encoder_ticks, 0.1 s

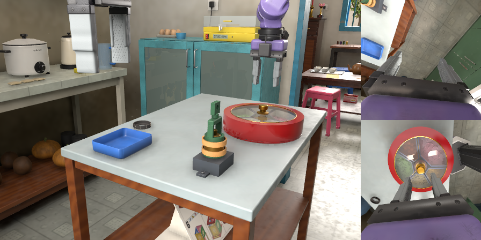R joints 169 13 -11 136 -10 -37 -59, 355 -313 156, 0 0 -100, -95 31 0, 50. L joints 141 10 13 72 8 -85 34, 594 244 281, 0 0 -100, 0 100 0, 94. Torso joints 767. Base. Camera 375 671 339, 23 -92 -31, -97 -24 0
3969,2193,1927,3594,1935,1626,1380,50,3657,2163,2195,2871,2138,1081,2436,94,767,0,0,2048

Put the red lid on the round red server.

3993,2042,1894,3590,2219,1572,1167,50,3658,2164,2194,2872,2137,1083,2434,94,767,0,0,2048
